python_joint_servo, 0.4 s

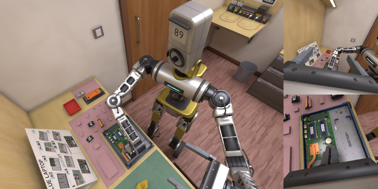R joints 74 8 -110 77 77 -101 -3, 394 -118 32, -12 -57 -81, -98 21 0, 4. L joints 62 40 -8 86 -54 89 -38, 450 205 531, 5 -100 -7, -100 -4 -4, 110. Torso joints 460. Base. Camera 596 182 1020, -46 -38 -80, -61 79 -3
right.servo_j([1.299, 0.139, -1.926, 1.351, 1.344, -1.763, -0.048])
right.gripper.move(0.004)
left.servo_j([1.082, 0.704, -0.131, 1.493, -0.935, 1.551, -0.663])
left.gripper.move(0.110)
torso.move(0.460)
base.move(0.000, 0.000, 0.000)

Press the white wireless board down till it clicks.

right.servo_j([1.320, 0.169, -1.910, 1.409, 1.353, -1.772, -0.032])
right.gripper.move(0.007)
left.servo_j([1.087, 0.706, -0.131, 1.495, -0.934, 1.551, -0.658])
torso.move(0.458)
